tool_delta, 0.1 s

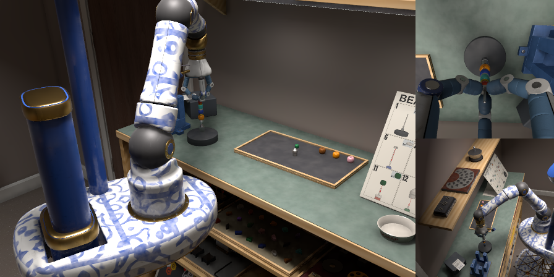R -56 543 1497, 0 100 0, -27 0 96, 9, tips 0 -12 132, 11 5 132, -11 7 133. Base. Camera 694, -2 42 91, 100 5 0

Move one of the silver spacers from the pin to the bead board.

R500500488500500500491t500503498i495498497m506496496 B500500500
